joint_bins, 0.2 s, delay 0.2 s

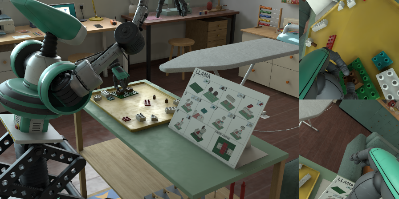R joints 139 16 -67 51 71 -108 35, 600 -131 1265, -1 1 -100, 100 -9 -1, 96, tips 15 -12 123, 21 106 124, 4 106 125, -13 107 122, -28 104 102. L joints 55 47 -27 85 90 -89 -63, 554 255 789, 1 -2 -100, -13 99 -2, 8, tips 18 -31 106, 18 -62 108, 6 -45 62, -10 -42 56, -22 -41 51. Torso joints 146. Base. Camera -352 -1435 1536, 50 77 -38, 84 -54 0

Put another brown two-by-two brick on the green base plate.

128 128 128 128 128 128 128 255 128 128 128 128 128 128 128 128 128 128 128 128 128 128 128 131 127 128 129 128 126 131 30 128 130 129 128 126 128 128 128 128 128 128 128 128 128 128 128 128 128 128
